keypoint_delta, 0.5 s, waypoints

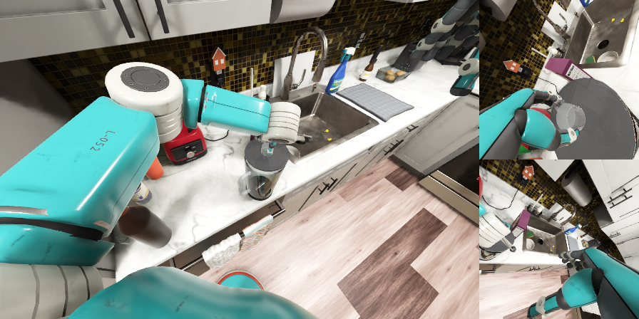R 182 59 157, 0 100 0, 29 0 96, 63, tips 10 -8 81, 14 69 82, 3 70 83, -8 70 80, -19 69 68. L 76 321 304, -1 100 1, 6 1 -100, 29, tips 10 -11 82, 16 -50 83, 4 -49 83, -6 -28 37, -15 -28 34. Camera 560, 0 78 63, 100 0 0

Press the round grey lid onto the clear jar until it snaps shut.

R499500500501500500501500500 L502506500499499515503499486t501489498i499505499m500507498r500500500l500500500
